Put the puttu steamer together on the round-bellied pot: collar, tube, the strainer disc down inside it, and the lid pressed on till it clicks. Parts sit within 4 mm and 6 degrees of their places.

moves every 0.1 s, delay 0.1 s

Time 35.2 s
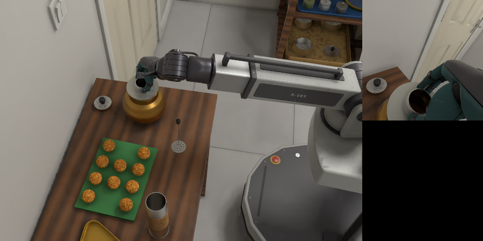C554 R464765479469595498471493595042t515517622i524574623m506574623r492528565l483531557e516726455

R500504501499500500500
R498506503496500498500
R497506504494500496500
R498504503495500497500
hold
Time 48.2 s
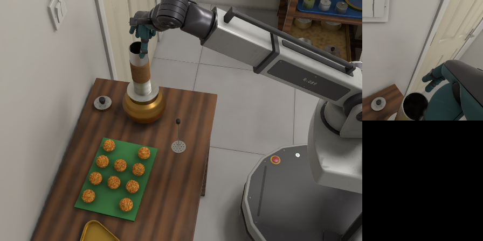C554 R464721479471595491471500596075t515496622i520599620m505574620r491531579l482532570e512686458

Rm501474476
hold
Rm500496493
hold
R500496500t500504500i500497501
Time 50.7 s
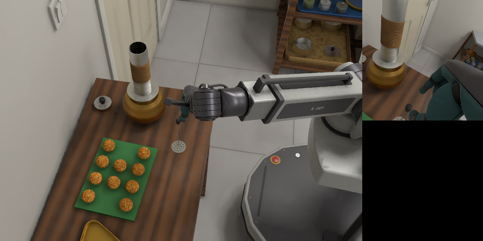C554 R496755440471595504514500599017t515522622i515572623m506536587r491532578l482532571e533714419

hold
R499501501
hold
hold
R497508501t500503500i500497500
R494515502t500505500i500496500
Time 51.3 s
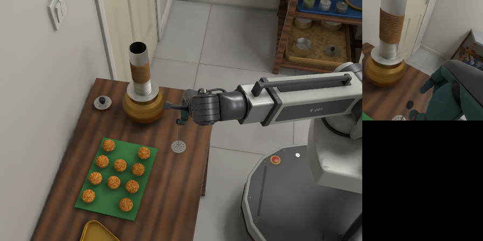C554 R496758440471596504515500599017t515523622i515572623m506536587r491532578l482532571e532718419

R493518502i500495500
R493516501t500504500i500495499
R496510501t500504500i500495499
Rt500504500
Rt500504500i500501500
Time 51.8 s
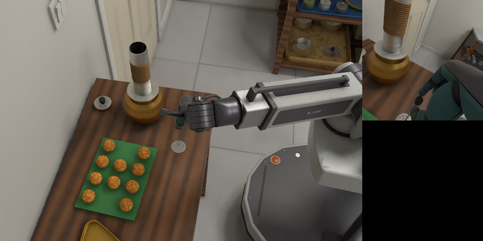C554 R493765440471596505515500599007t515528622i516565622m506536587r491532578l482532571e530724419

Rt500504500
Rt500504500
Rt500504500
Rt499504500
Rt499504500i499506501
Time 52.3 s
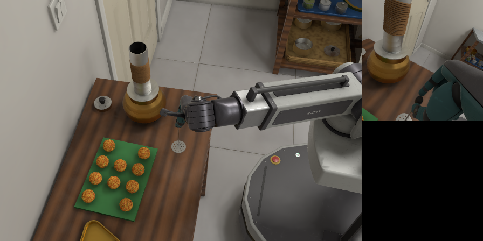C554 R494765441471596504515500599002t516534622i516566622m506536587r491532578l482532571e530724419

Rt499504500
Rt500504500
Rt500504500i500501500
Rt500504500
Rt500504500
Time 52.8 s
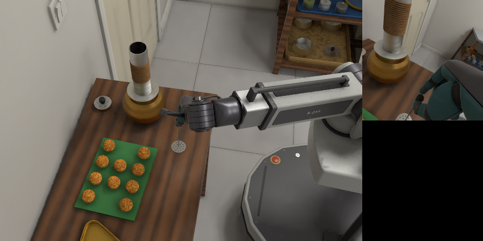C554 R494765440471596504515500599000t515539622i515571623m506537587r491532578l482532571e530724419

Rt500502499i500495500l500501500
Rt501504497i501492499m500498497r500499497l501500498
Rt500504499i500496500m500499500r500500499l501500500
Rt500502500
Rt500504499i500497500m500500499
Rt501509496i501491499m501498496r500499496l501500498
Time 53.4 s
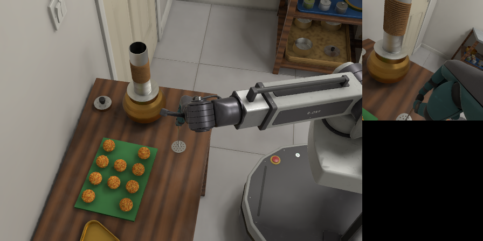C554 R494765440471596504515500599000t515540623i515567623m506536587r491531578l482532570e530724419

Rt501513493i502487497l502499496
Rm500498496r500499496
Rt501515494i502487497m500498496r500499496l502499496
Rt501514495m500498496r500499496l501499496
Rm500498496r500499496l501499496
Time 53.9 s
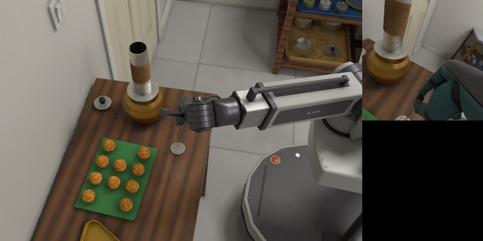C554 R494765440471596504515500599000t516541621i516564622m506536584r492530574l483531565e530724419

R499499501m500498496r500499496l501500496
R499491502m500498496r500499496
R498481503m501498496r500499496
R496468505501499500500m501499496r500499496l500500498
R493457507502498500500
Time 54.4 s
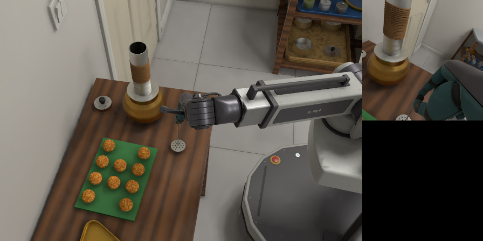C554 R493761441471596504515500599000t516541622i515564622m506535582r492529569l484530560e530721420

R491449510503498500500m500499496r500500496l500501499
R490447511503498500500
R490446512503497500500m500499496r500500497l500501499
R490445512504497500500
R489445512504497501500m500499496r500500498
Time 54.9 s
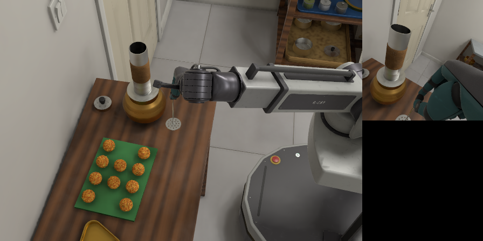C554 R489735445471596507511496599000t516541622i515564622m506534579r492528565l483531557e526700421

R489446512504497500500m500499496
R489447513504497500500
R488447513504497500500t501513495m500499496
R487447514504497501500m500499496
R486447515504497501500
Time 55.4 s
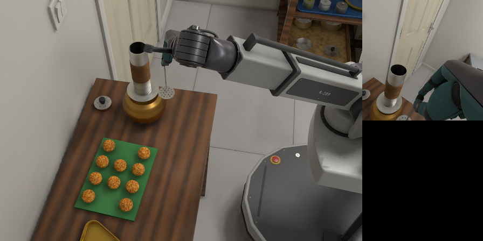C554 R484707451471595512505489599000t515541622i515564622m506534574r492528564l483531556e521676424

R484449518504497500500m500499497
R481451520504497500500
R479460523504497500500
R478472525503498500500
R476486527503498501500
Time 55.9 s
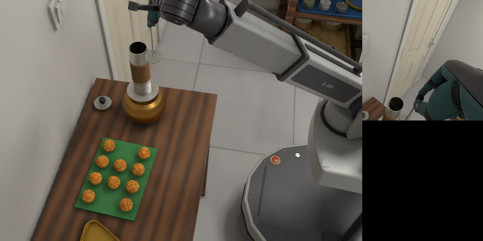C554 R475681460471594516499483599000t515541622i515564623m507533571r492528564l483531556e513655430

R476496528503498501500
R482507522
R488515514501499500500
R495518507
R498515503
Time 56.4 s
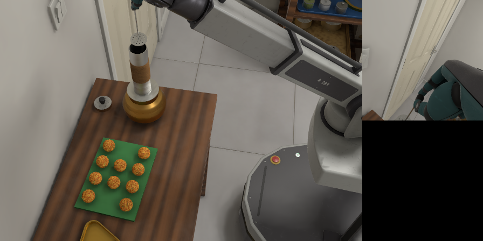C554 R465680471470594518497480598000t515541622i515564623m507533571r492528564l483531556e504655439

R500509501
hold
hold
hold
R498503502
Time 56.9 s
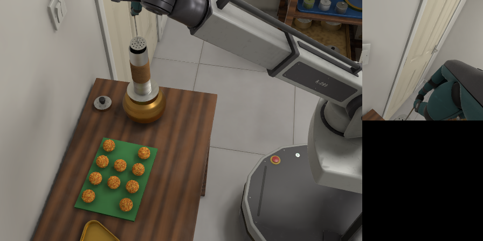C554 R465685472470594518496480598000t515541622i515564623m507533571r492528564l483531556e505659439

R496506502
R497506502
R499505500
R500504497
R500503494
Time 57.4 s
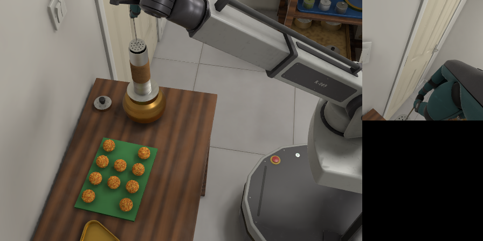C554 R464687472470594518497480598000t515541622i515564623m507533571r492528564l483531556e504661439

R500504496
R500506499
R499505501
hold
hold
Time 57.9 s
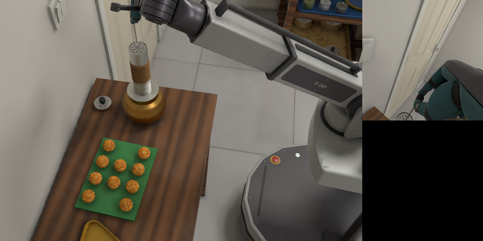C554 R464690469470594519497479598000t515541622i515564623m507533571r492528564l483531556e504663437

hold
R500510504498500500500t503513495
R499521508497500500500
R499534512495500500500
R499543514493500500500
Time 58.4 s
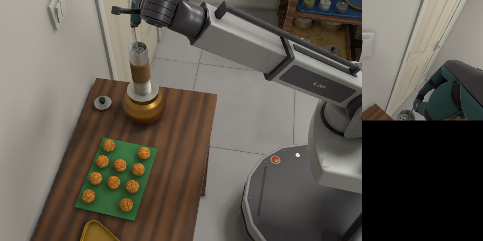C554 R464696471470594516496482598000t516541622i516564623m507533571r492528564l483531556e504666439

R500547514492500500500
R500547514492500500500
R500544511493500500500
R499537509495500500500
R499528505
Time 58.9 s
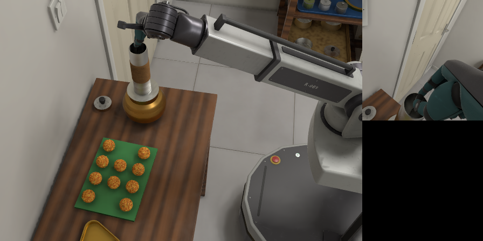C554 R464720477470595504497495600000t516541622i516564623m507533571r492528564l483531556e506684449

R500520502
R500510501
hold
Rt501512495
hold
Rt500509496i501490498
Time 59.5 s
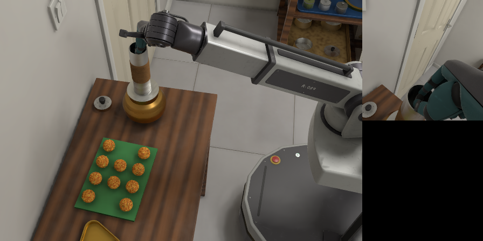C554 R464727477470595503497496600000t516541622i515564623m507533571r492528564l483531556e506691450

Rt500503499i500497500
R500498501t500499500i500501500m500500501r500500501
R500497501m500500501r500500501
R500495501t500499500i500501500m500501500r500500499
R500492501m500500499r500500499
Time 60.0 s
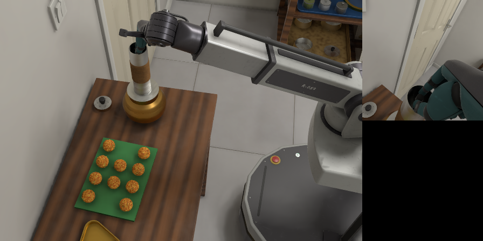C554 R464726477470595503497496600000t516540622i515566623m507533571r492528565l483531556e506691450

R499488501t500497500i500503500
R498482502500499500500t500491500i500507500m500500503r500500503l500499504
R496477502500498500500t500485500i500511500m500499507r500499505l500500505
R488477503499494500500t500483500i500513500m500501506r499502508l500501510
R479480505499490500500i500509500m500502510r499501506l500500507
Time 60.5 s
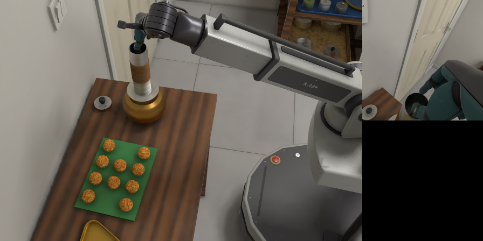C554 R463718477470595502495496600006t516532622i515573623m507533573r492528567l483530559e505684450

R472489506499485500500i500504500l500500506
R468498506498482501500t499497500i499499500m500502505r500501503l500500504
R468505506498481501500m500501503r500501503
R469510506498481502500i500497500m500501503
R471513505498481502500i500497500m500501503r500501502l500501502
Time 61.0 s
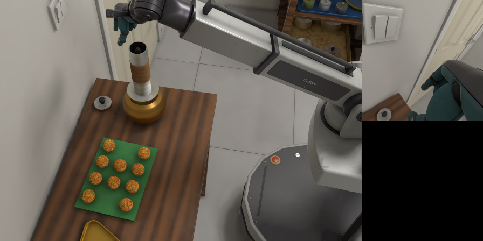C554 R449714479471595491469499595023t515520622i515580623m507535583r492530576l482531568e498679458

R473515504498481502500i500497500l500501502
R474517505498481501500i500498500
R476518505498481501500l500501502
R479519505498481502500i500499500m499501501
R481520504498481502500
